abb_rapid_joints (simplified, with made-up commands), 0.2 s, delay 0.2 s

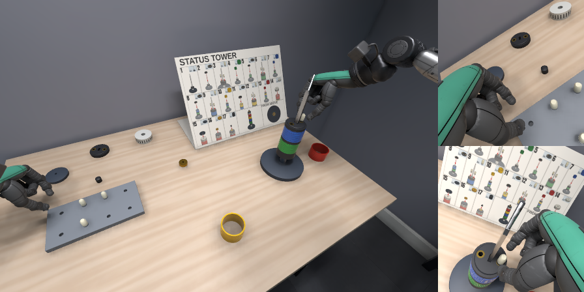R joints 76 81 -58 91 101 -60 4, 553 -400 961, -3 29 -96, 99 13 1, 13, tips 15 27 124, 15 66 125, 7 44 74, -10 40 66, -22 39 59. L joints 72 77 -77 113 62 -41 52, 531 265 826, 1 -29 -96, -100 -2 0, 13, tips 15 -27 125, 15 -66 126, 6 -44 74, -10 -40 66, -21 -39 60. Torso joints 201. Base. Head -16 32. Camera 163 -25 1255, 70 -24 -67, -28 -96 5
T_ROB_R: MoveAbsJ [75.6,80.9,-57.9,91.2,100.9,-59.9,4.1], v10, fine, tool0;
T_ROB_R: g_MoveTo 12.7;
T_ROB_R: Set_thumb [15.1,27.5,124.4];
T_ROB_R: Set_index [15.4,66.4,125.2];
T_ROB_R: Set_middle [6.6,43.9,74.1];
T_ROB_R: Set_ring [-9.8,40.0,66.0];
T_ROB_R: Set_little [-21.6,39.4,59.3];
T_ROB_L: MoveAbsJ [71.8,76.7,-76.7,112.5,62.1,-41.3,51.7], v10, fine, tool0;
T_ROB_L: g_MoveTo 13.0;
T_ROB_L: Set_thumb [15.0,-27.1,124.7];
T_ROB_L: Set_index [15.5,-66.3,125.6];
T_ROB_L: Set_middle [5.9,-43.8,74.4];
T_ROB_L: Set_ring [-10.3,-40.4,66.4];
T_ROB_L: Set_little [-21.0,-39.0,59.7];
Set_torso [200.9];
Set_base [0.0,0.0,0.0];
Set_head [-16.4,32.2];

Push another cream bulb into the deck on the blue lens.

T_ROB_R: MoveAbsJ [74.6,81.1,-58.3,91.8,100.8,-58.4,4.1], v20, fine, tool0;
T_ROB_R: g_MoveTo 5.0;
T_ROB_R: Set_thumb [15.2,33.8,124.5];
T_ROB_R: Set_index [15.4,62.4,125.2];
T_ROB_R: Set_middle [6.6,43.3,74.5];
T_ROB_R: Set_ring [-9.9,40.1,65.5];
T_ROB_R: Set_little [-21.0,39.5,58.4];
T_ROB_L: g_MoveTo 13.1;
T_ROB_L: Set_thumb [14.9,-27.0,124.7];
T_ROB_L: Set_index [15.2,-66.4,125.6];
T_ROB_L: Set_middle [5.8,-43.8,74.6];
T_ROB_L: Set_ring [-10.3,-40.5,66.7];
T_ROB_L: Set_little [-21.4,-38.3,59.7];
Set_base [0.0,0.1,0.0];
